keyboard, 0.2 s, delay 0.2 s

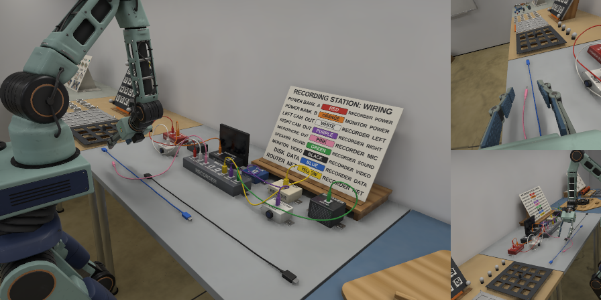R -380 423 1111, -55 60 59, 72 -2 69, 60. Base. Camera 533, 1 37 93, 100 -3 0

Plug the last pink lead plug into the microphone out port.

> a6 f11
